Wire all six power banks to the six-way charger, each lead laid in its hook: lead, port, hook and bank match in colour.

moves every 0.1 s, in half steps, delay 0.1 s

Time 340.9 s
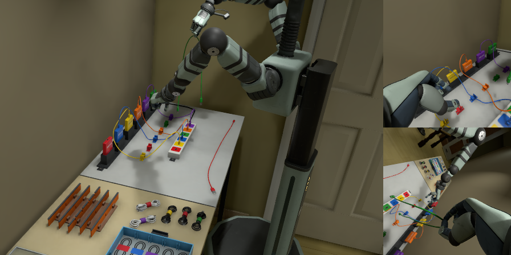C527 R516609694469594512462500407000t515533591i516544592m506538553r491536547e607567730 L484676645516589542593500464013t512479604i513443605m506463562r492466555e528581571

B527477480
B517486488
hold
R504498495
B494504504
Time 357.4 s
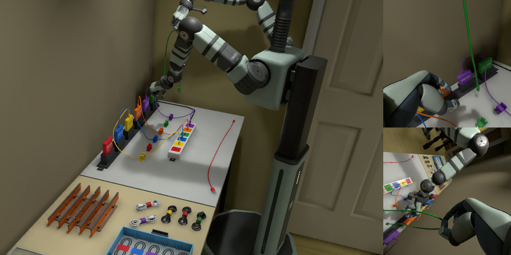C527 R494611713467594509473500404000t515533591i516544592m506538553r491536547e586572733 L480687699512589544597500474013t512479604i513443605m506463562r492466555e509587631

hold
hold
L508504510500486500500
L515510520502470501500
L517514525502464501500
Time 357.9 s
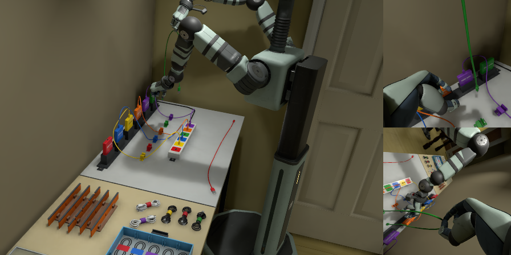C527 R494611713467594509473500404000t515533591i516544592m506538553r491536547e586572733 L481687700509589545598499481013t512479604i513443605m506463562r492466555e510587634

L517512525501464498500
L517512525503464499500
L518512523503464499500
L516512523503466499500
L514510524502470501500
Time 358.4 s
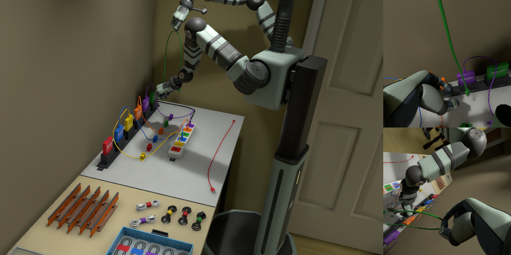C527 R494611713467594509473500404000t515533591i516544592m506538553r491536547e586572733 L484691707495588547599498515013t512479604i513443605m506463562r492466555e516591651

L509512524500478500500
L503512523500486500500
L497510521
L495508520
L497506512
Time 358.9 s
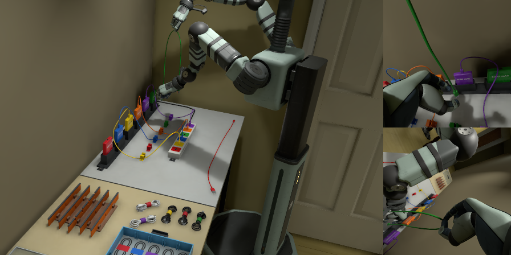C527 R494611713467594509473500404000t515533591i516544592m506538553r491536547e586572733 L485695714488588547596498529013t512479604i513443605m506463562r492466555e520598662

L498502504
hold
hold
hold
hold
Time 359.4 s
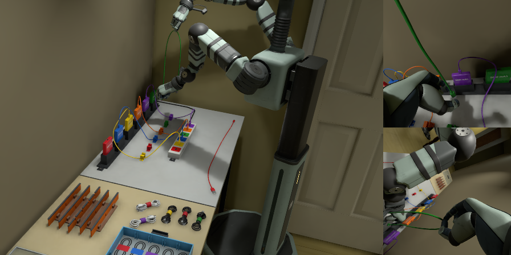C527 R494611713467594509473500404000t515533591i516544592m506538553r491536547e586571733 L484695715488588547596498529013t512479604i513443605m506463562r492466555e520599663

L500500500t500498500i500502500
L498500499t500494500i500506500
hold
L501500498t500495500i500506500
Lt500496500i501506500
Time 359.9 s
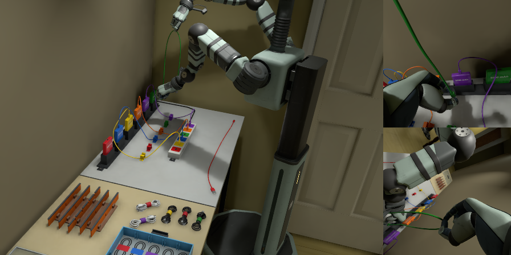C527 R494611713467594509473500404000t515533591i516544592m506538553r491536547e586572733 L484696715488588547596498529006t512474604i513448606m506463562r492466555e520599663

Lt500496500i501506500
Lt500496500i501506500
Lt500496500i501506499
Lt500498500i500504499
Lt501495498i501506498
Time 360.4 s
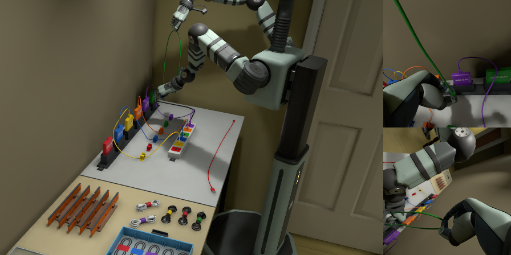C527 R494611713467594509473500404000t515533591i516544592m506538553r491536547e586572733 L484696715488588547596498529000t512470605i514455606m506463562r492466555e520599663

Lt501492497i501508497m500500497r500500497
hold
Lt501491497
Lt501492498m500500497r500500498
Lr500500498
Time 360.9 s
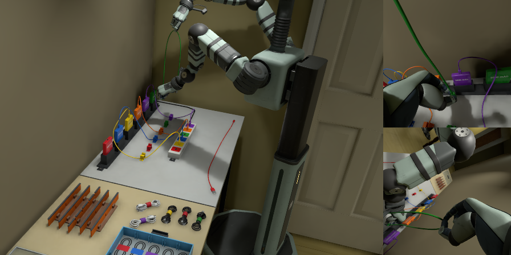C527 R494611713467594509473500404000t515533591i516544592m506538553r491536547e586572733 L484696715488588547596498529000t513469604i514455606m506463559r492466552e520599663

hold
Lm500500497r500500498
R502498501 L501496498500502500500
R504498515 L499484502499514502500
R506500531 L497472507497526503500m500499499r500499499
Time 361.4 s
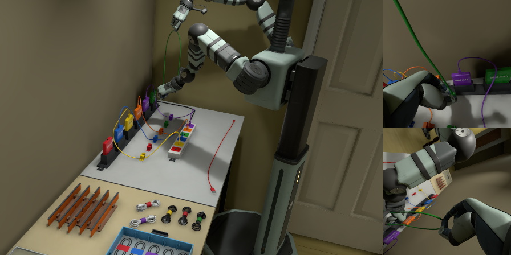C527 R494611714467594509473500404000t515533591i516544592m506538553r491536547e586572733 L484695715489588547596498527000t512469605i514455606m506463555r492466550e520599663

R505500537 L495468506497532503500
R505500537 L495468506497534503500
R505498537 L494468508497532503500
R505500537 L494468513497530503500
R505502537 L491476525497524503500
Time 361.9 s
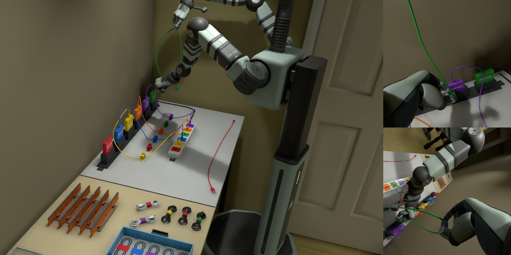C527 R495611724466594509473500404000t515533591i516544592m506538553r491536547e587574737 L482687718500589545600502497000t512469605i514455606m506462554r492465549e518591655

R503504537 L484484537497516501500
R501508538 L482490549500510500500
R498512539 L479492556
R499514537 L478494558500502500500
R500514535 L478494558499502502500
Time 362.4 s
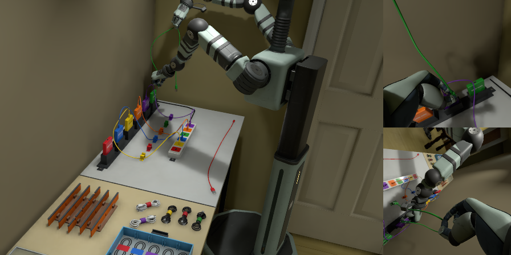C527 R494614735467594509473500404000t515533591i516544592m506538553r491536547e585578742 L477684731504590544599502486000t512469605i514455606m506462554r492465549e518593657

R498514534 L478496558
R498514534 L479496556500502500500
R497516531 L481500548500502500500
R495516526 L483508538
R494516517 L487516525502502501500
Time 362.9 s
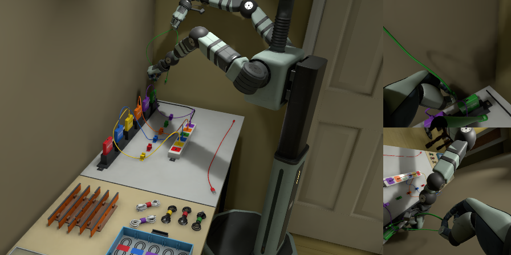C527 R493618746467594509473500404000t515533591i516544592m506538553r491536547e582584745 L471683746505590543599502484000t512469605i514455606m506462554r492465549e521603666

R495516511 L492524514
R496516505 L494530504
R495516502 L496532500
R495516502 L496530500
R497514503 L497528501
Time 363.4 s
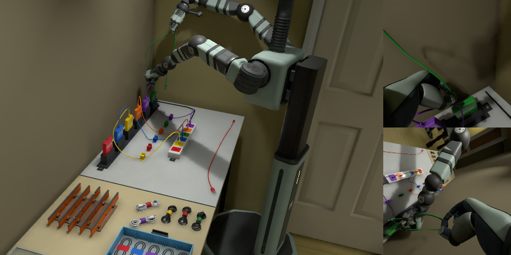C527 R491623749467594509473500404000t515533591i516544592m506538553r491536547e579589747 L469691750505590543599503483000t512469605i514455606m506462554r492465549e521614670

R498508499 L498518499
R502504496 L501506498
L502500496
hold
R503498497
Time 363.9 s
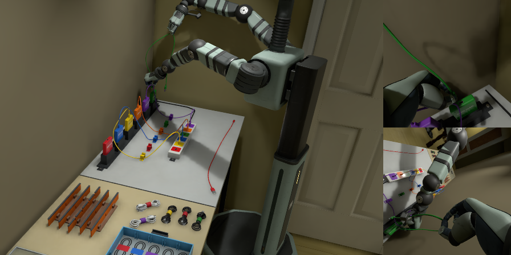C527 R490625750467594509473500404000t515533591i516544592m506538553r491536547e578590747 L468695750505590543599503483000t512469605i514455606m506462554r492465549e522618671

hold
hold
hold
hold
hold
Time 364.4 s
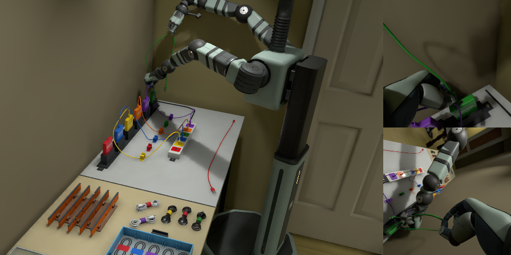C527 R490625750467594509473500404000t515533591i516544592m506538553r491536547e578591747 L468695750505590543599503483000t512469605i514455606m506462554r492465549e522618671

R505500494 L502496495
hold
R505498494 L502496495
hold
hold
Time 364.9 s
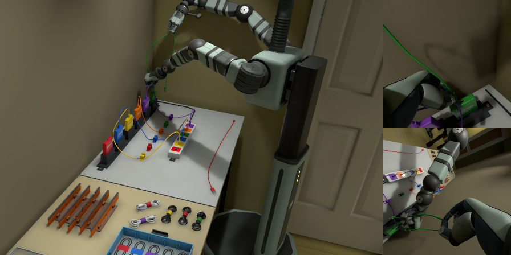C527 R490625749467594509473500404000t515533591i516544592m506538553r491536547e579590747 L468695750505590543599503483000t512469605i514455606m506462554r492465549e521618670

hold
L509502504499500502500
L516506509498502504500
R503500497 L513508506498502504500
L506508501
L503508497
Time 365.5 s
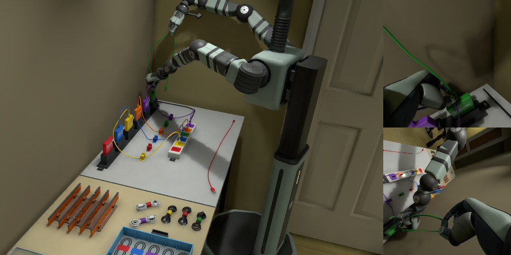C527 R490625749467594509473500404000t515533591i516544592m506538553r491536547e579590747 L470696751503591542598505482000t512469605i514455606m506462554r492465549e523619672

L502508496
L502506496
L502506496
hold
hold
